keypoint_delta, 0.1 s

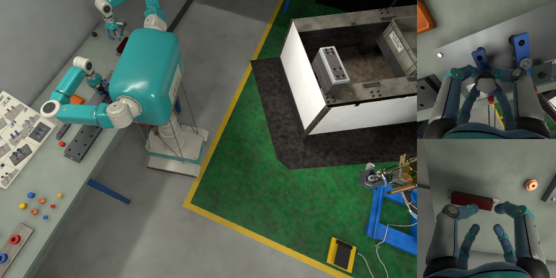R -588 1158 1208, 1 100 0, -84 1 -55, 40, tips 0 -27 123, 27 0 123, 0 27 123, -26 0 123. L -648 1202 845, 0 100 1, -3 -1 100, 28, tips 0 20 122, 20 0 122, 0 -22 122, -22 0 122. Base. Camera 1298, -1 92 40, 100 1 0

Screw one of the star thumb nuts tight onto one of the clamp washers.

R500500499504500503496500499t500500500i499500500m500499500r500500500 L500500498516500480482499517t500479488i470500480m500534478r532500479
